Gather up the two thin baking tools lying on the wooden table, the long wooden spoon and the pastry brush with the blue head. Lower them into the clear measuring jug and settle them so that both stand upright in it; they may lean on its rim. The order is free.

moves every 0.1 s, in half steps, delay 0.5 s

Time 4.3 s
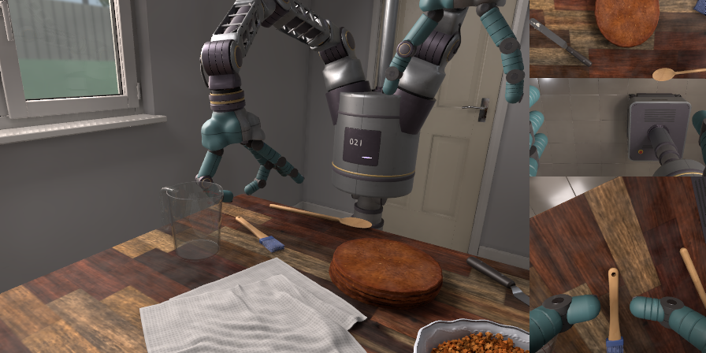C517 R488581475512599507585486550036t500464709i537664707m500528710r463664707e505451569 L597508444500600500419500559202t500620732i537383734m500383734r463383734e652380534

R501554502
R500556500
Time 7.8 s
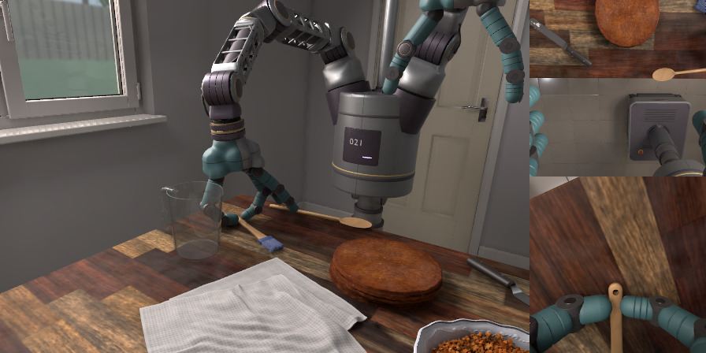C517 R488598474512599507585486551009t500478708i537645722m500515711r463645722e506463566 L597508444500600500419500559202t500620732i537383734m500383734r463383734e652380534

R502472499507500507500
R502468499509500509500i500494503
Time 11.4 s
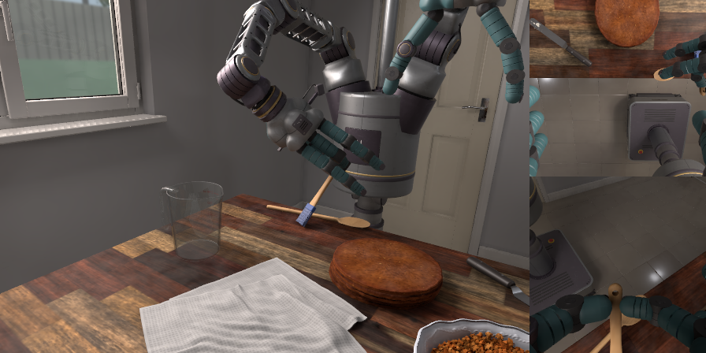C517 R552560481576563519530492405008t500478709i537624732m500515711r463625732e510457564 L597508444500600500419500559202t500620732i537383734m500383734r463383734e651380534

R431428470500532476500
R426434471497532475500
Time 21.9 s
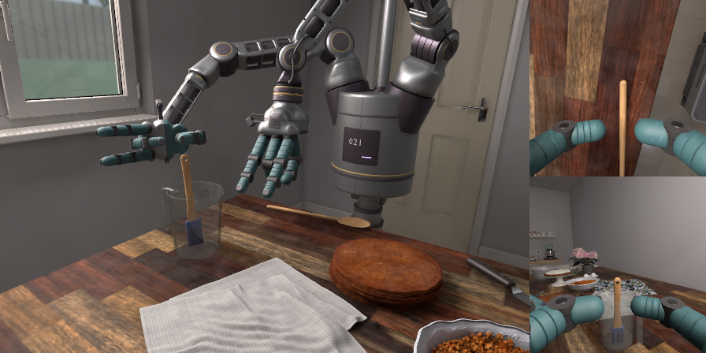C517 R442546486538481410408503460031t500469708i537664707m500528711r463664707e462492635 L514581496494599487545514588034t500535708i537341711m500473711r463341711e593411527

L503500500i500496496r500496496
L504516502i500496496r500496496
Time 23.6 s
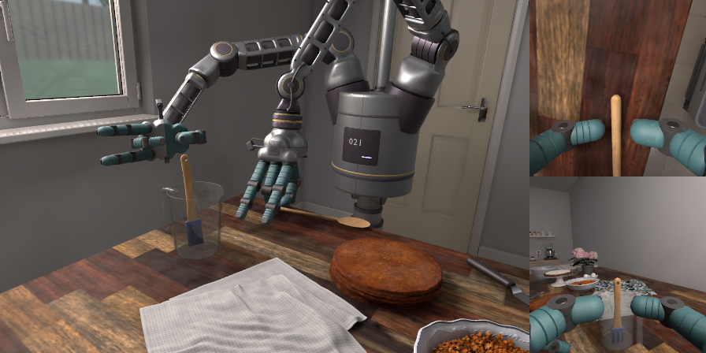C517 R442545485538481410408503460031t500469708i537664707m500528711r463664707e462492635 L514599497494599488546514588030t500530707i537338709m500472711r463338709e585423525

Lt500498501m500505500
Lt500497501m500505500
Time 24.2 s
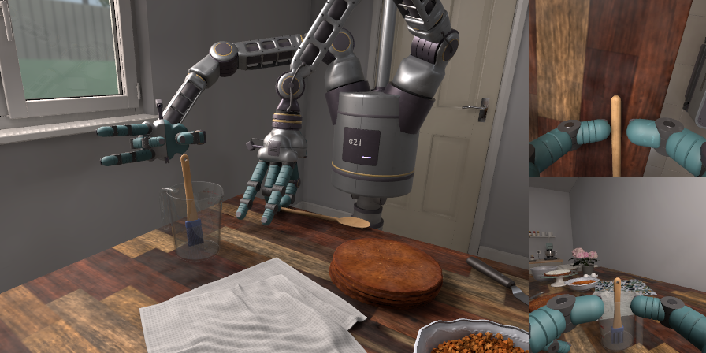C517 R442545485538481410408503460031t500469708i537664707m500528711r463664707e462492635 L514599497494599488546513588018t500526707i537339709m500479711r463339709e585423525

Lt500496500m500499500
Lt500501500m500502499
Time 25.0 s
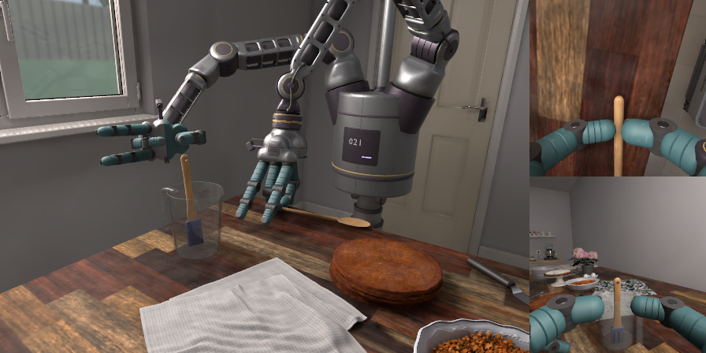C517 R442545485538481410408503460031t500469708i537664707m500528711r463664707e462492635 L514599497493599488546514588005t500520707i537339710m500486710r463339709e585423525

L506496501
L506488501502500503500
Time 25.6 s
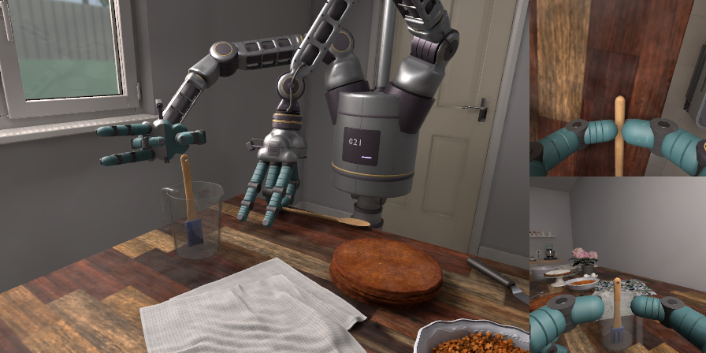C517 R442545485538481410408503460031t500469708i537664707m500528711r463664707e462492635 L514599497493599488546514588004t500520707i537347716m500488710r463349718e585423525

L504464495507498510500t500495498i500500499m500507497r500501500
L505454482509494516500i500501500m500508496r500503502
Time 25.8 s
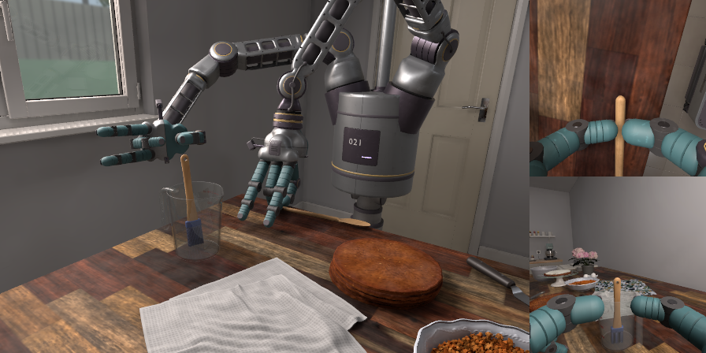C517 R442546485538481410408503460031t500469708i537664707m500528711r463664707e462492635 L514598497492599489546514588004t500520707i537346716m500488710r463350719e586422525

L505444472512488521500i500499499r500507505
L509436460513484525500t500494497i500497498m500509495r500510506
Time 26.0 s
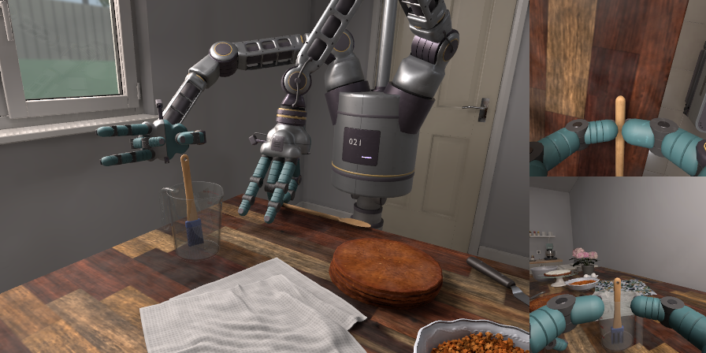C517 R442545485539481410408503460031t500469708i537664707m500528711r463664707e462492635 L514595496488599490545514588004t500520707i537349718m500488710r463350719e589420523

L512434455513482530500
L516432453513482532500i500497498m500510494r500507504
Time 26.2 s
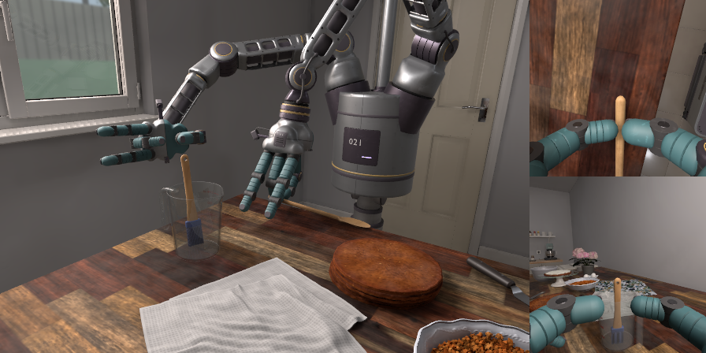C517 R442545485538481410408503460031t500469708i537664707m500528711r463664707e462492635 L514592496485599492544514589004t500520707i537352720m500488710r463349718e593417522

L523434452513482532500i500499499r500509505
L528436453513482532500r500510505
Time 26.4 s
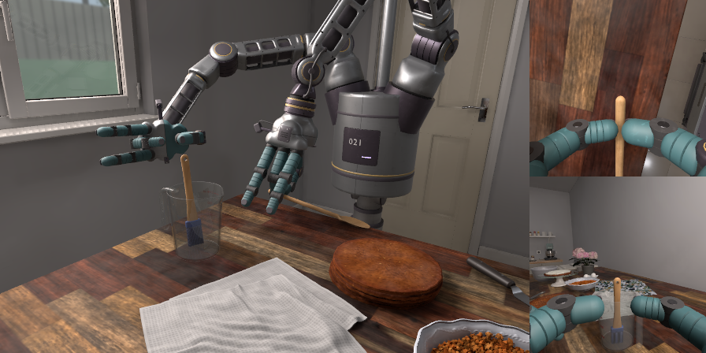C517 R442546485539481410408503460031t500469708i537664707m500528711r463664707e462492635 L514587494479598494541514590003t500520708i537358724m500488711r463351719e599415519

L532438455511482534500
L536444460509482530500i500497498r500506503
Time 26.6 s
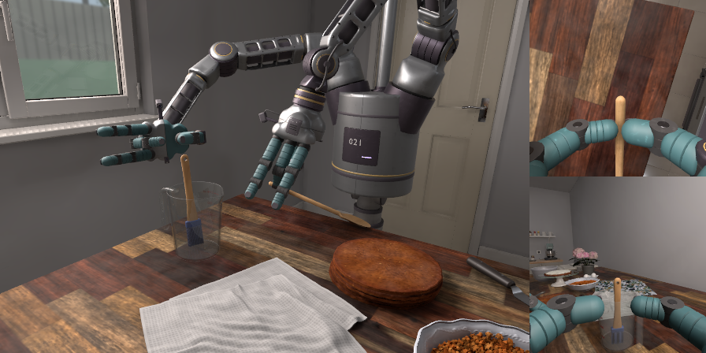C517 R442545485539481410408503460031t500469708i537664707m500528711r463664707e462492635 L514580490470595496534514593003t500520708i537359725m500488711r463359724e609412515

L538450464508484529500r500506502
L537456469506486530500
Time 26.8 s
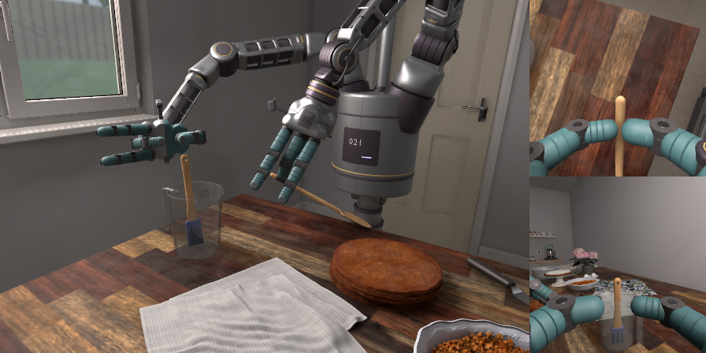C517 R442545485539481410408503460031t500469708i537664707m500528711r463664707e462492635 L515573485460591497526514596003t500520708i537358724m500488711r463362726e621411510

L541460471506486530500
L545462474505486528500
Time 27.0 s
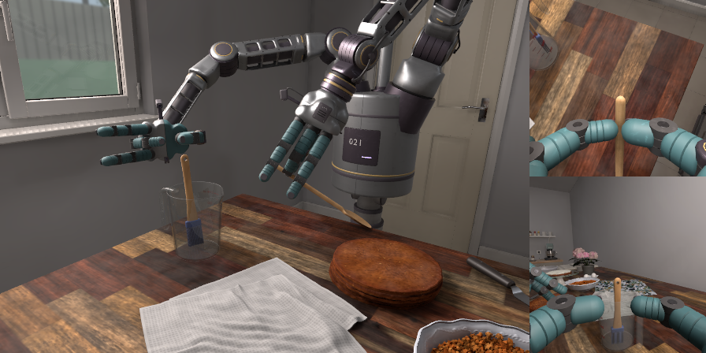C517 R442545485539481410408503460031t500469708i537664707m500528711r463664707e462492635 L518566480450586498517513598003t500520708i537362727m500488711r463369729e635411506

L546462475503486529500
L548466478503486529500
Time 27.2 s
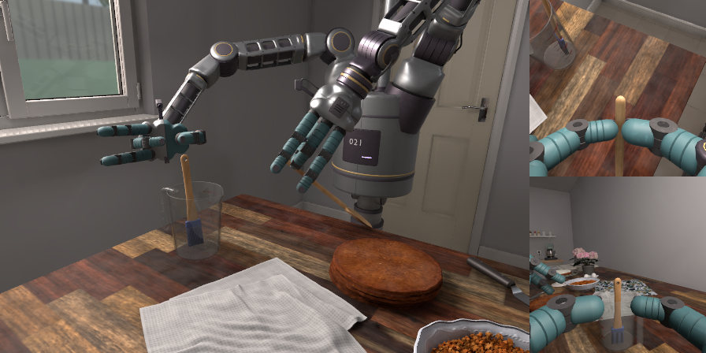C517 R442545485539481410408503460031t500469708i537664707m500528711r463664707e462492635 L521560476441581496509512599003t500520708i537363727m500488711r463372731e647411504

L548460478502486530500e620574494
L548446478500486532500e618568505
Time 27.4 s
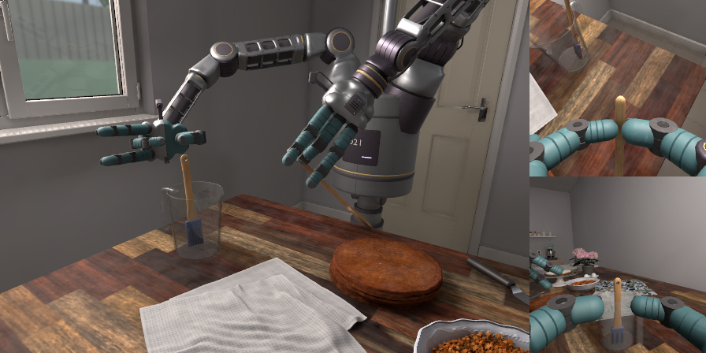C517 R442545485539481410408503460031t500469708i537664707m500528711r463664707e462493635 L525556472434575493503511599003t500520708i537362727m500488711r463376732e660413502

L540430484500488534500e615568510
L527414486500490534500e604568513
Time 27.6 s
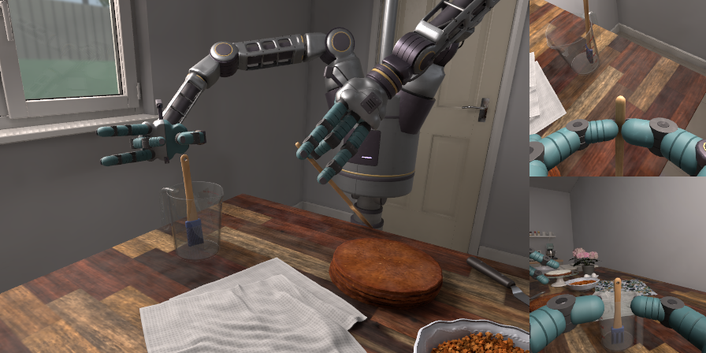C517 R442545485539481410408503460031t500469708i537664707m500528711r463664707e462493635 L530551469428568490496510599003t500520708i537362727m500488711r463376732e672417500

L511404485499492530500e587564513
L501398484498492528500e571560511
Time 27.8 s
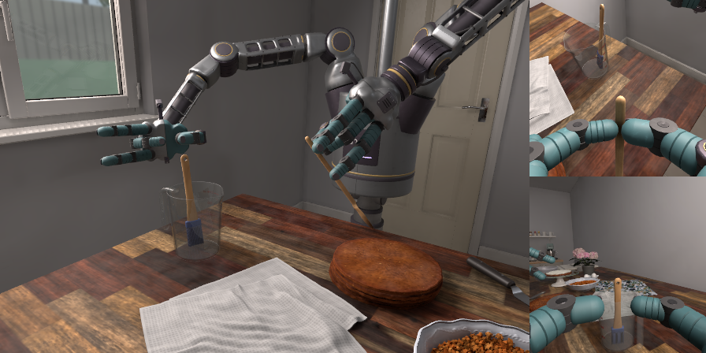C517 R442545485539481410408503460031t500469708i537664707m500528711r463664707e462493635 L535547467422561486489509599003t500520708i537362727m500488711r463376732e684422500

L489398484496494529500e551556503
R501496502 L475402481497494531500
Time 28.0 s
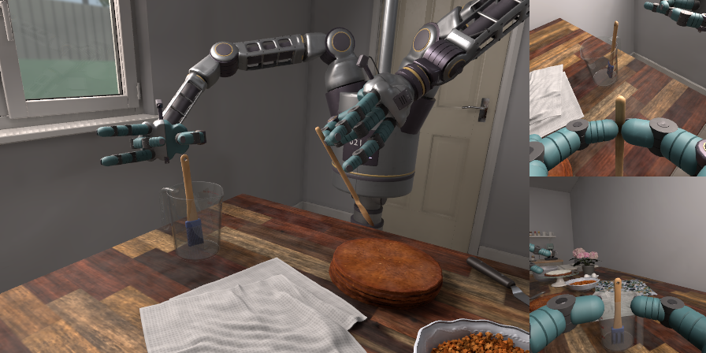C517 R442545485539481410408503460031t500469708i537664707m500528711r463664707e462493635 L539541464417552481483508598003t500520708i537362727m500488711r463376732e696426502

L454412476496494529500
L435424473496492529500
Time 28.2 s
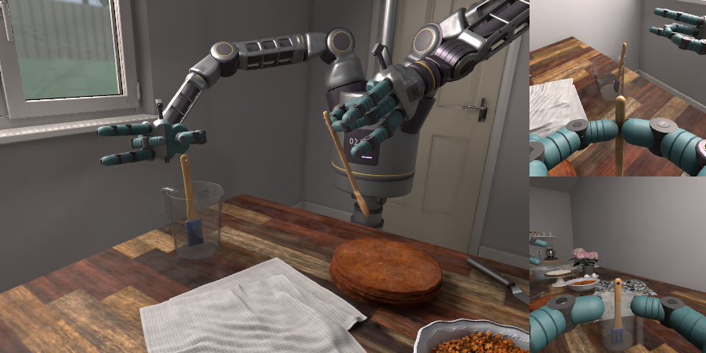C517 R442545485539481410408503460031t500469708i537664707m500528711r463664707e462493635 L542531463412542478478506597003t500520708i537362727m500488711r463376732e706429504

L420436473495492528500
L413450470494492523500
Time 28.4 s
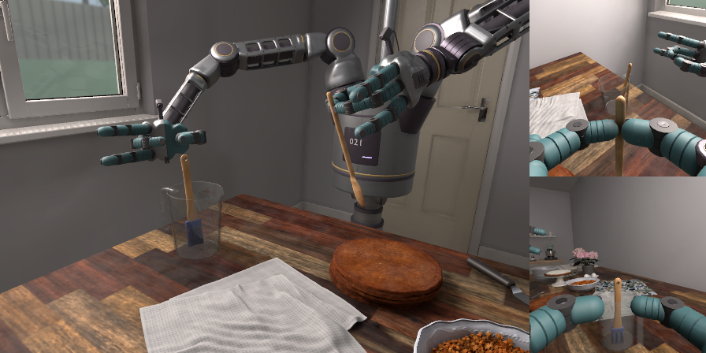C517 R442545485539481410408503460031t500469708i537664707m500528711r463664707e462493635 L541520461410534474474505597003t500520708i537362727m500488711r463376732e713432506

L407458472495492521500
L405464471495490521500
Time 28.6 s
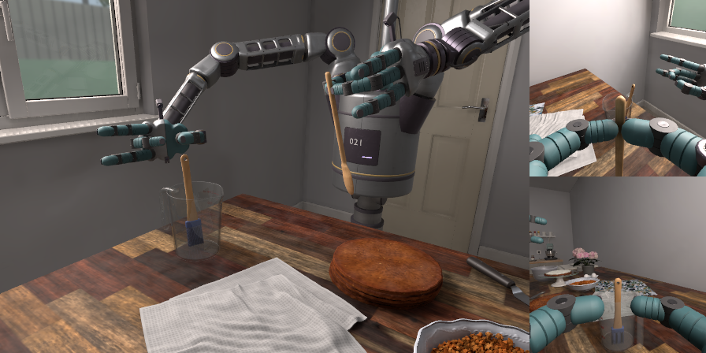C517 R442545485539481410408503460031t500469708i537664707m500528711r463664707e462493635 L538509458407525472472503596003t500520708i537362727m500488711r463376732e715435507

L403472473495490521500
L401482474497490519500
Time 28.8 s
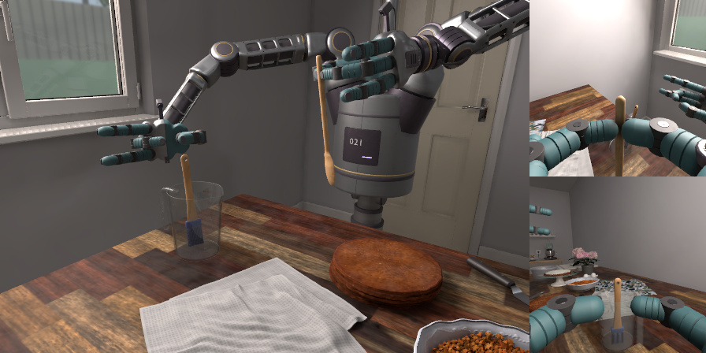C517 R442545485538482410408503461031t500469708i537664707m500528711r463664707e462493635 L530502455406515469469502595003t500520708i537362727m500488711r463376732e712439503

R503496500 L402492475497490517500
L407500479496490515500
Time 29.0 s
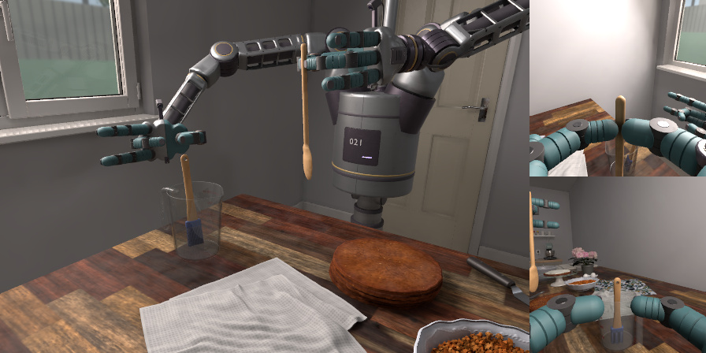C517 R442546485538482409408503461031t500469708i537664707m500528711r463664707e462492635 L520497451406508467467501594003t500520708i537362727m500488711r463376732e705443498

L424504482496492512500
L445506487499494508500
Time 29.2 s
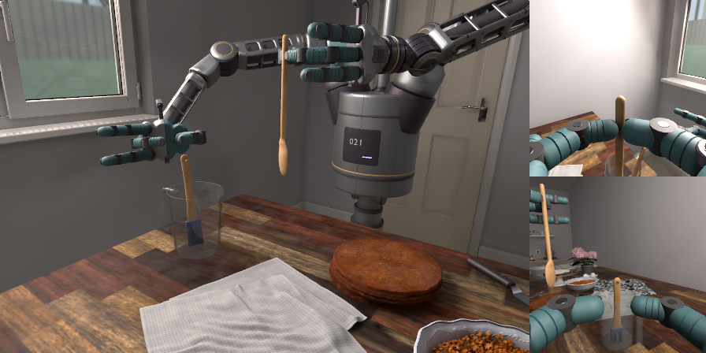C517 R442545485538482409408503461031t500469708i537664707m500528711r463664707e462492635 L510493448407500464464500593003t500520708i537362727m500488711r463376732e696447493

L468502493499496506500
L488500501
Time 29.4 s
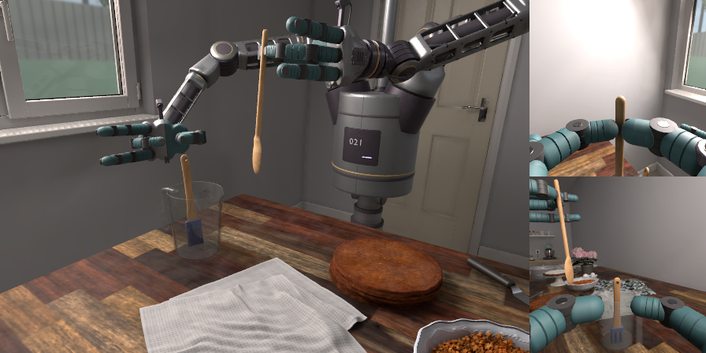C517 R442546485538482409408503461031t500469708i537664707m500528711r463664707e462492635 L499492445408493462462499592003t500520708i537362727m500488711r463376732e686454488

L500498503
hold
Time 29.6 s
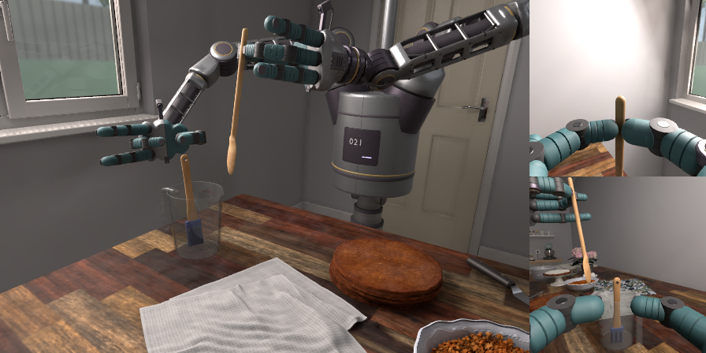C517 R442546485538482409408503461031t500469708i537664707m500528711r463664707e462492635 L489492442409488459459498591003t500520708i537362727m500488711r463376732e676462485

hold
R503496500
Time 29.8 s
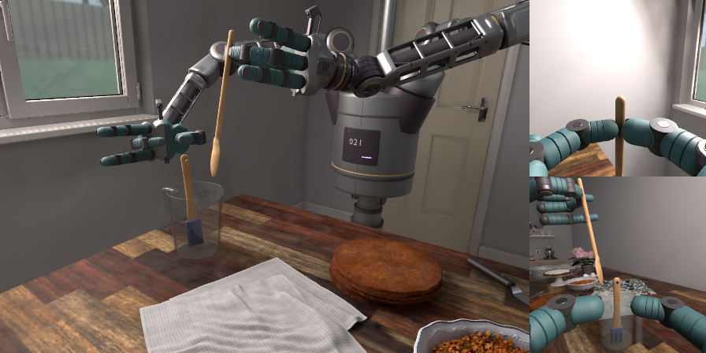C517 R442546485538482409408503461031t500469708i537664707m500528711r463664707e462492635 L483493441410485458458498591003t500520708i537362727m500488711r463376732e669467484

hold
L506494501
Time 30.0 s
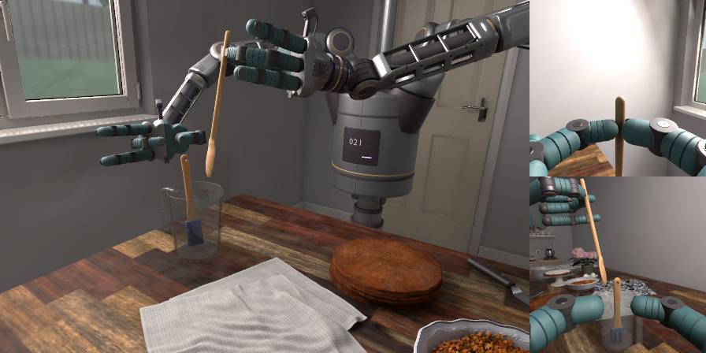C517 R442545485538481410408503461031t500469708i537664707m500528711r463664707e462492635 L483493441411484458457498590003t500520708i537362727m500488711r463376732e666469483

L506492501
hold
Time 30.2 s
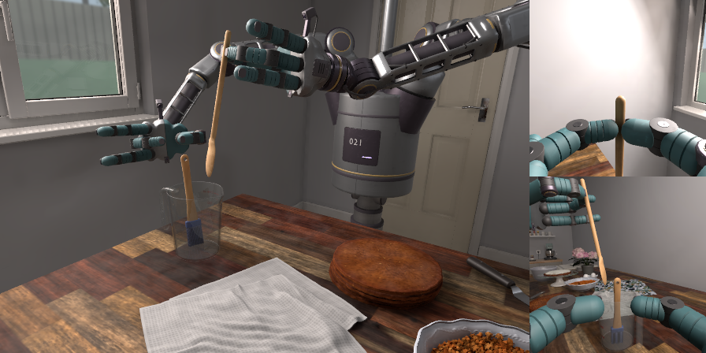C517 R442545485538481410408503461031t500469708i537664707m500528711r463664707e462492635 L483493441411484457457498590003t500520708i537362727m500488711r463376732e666469483

hold
L501518502498500504500
L501540502497500507500t500495497m500509495
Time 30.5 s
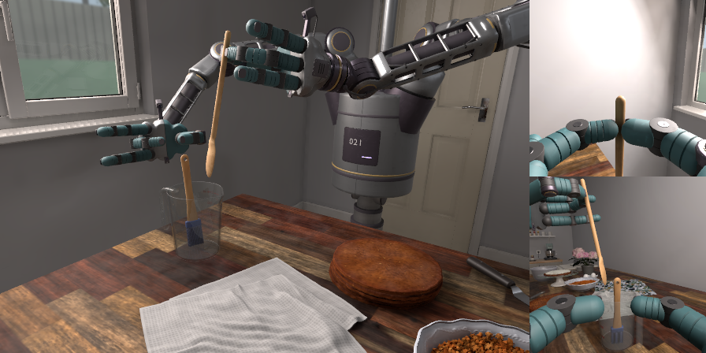C517 R442546485538481410408503460031t500469708i537664707m500528711r463664707e462492635 L483493441411485457457498590003t500520708i537362727m500488711r463376732e666468483

L503560500500500507500t500496498
L503566500499500506500m500508496
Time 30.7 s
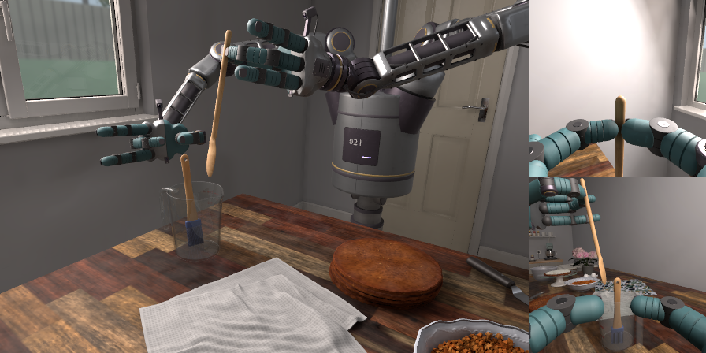C517 R442545485538481410408503460031t500469708i537664707m500528711r463664707e462492635 L483493441411485457457498590003t500520708i537362727m500488711r463376732e666468483

L503572500m500507496
L504574502t500497498
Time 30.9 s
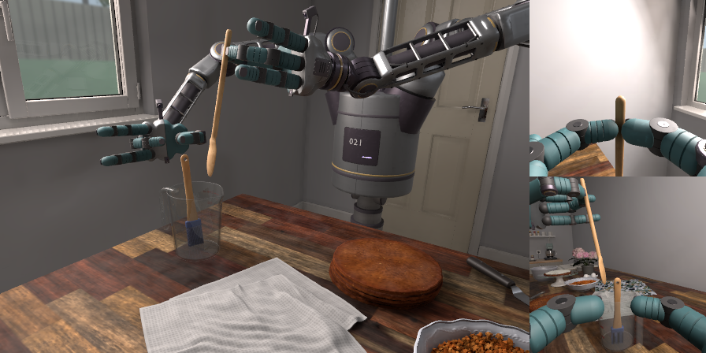C517 R442545485538481410408503460031t500469708i537664707m500528711r463664707e462492635 L483493441411485457457498590003t500520708i537362727m500488711r463376732e666468483

L503574500
L503572500m500506496
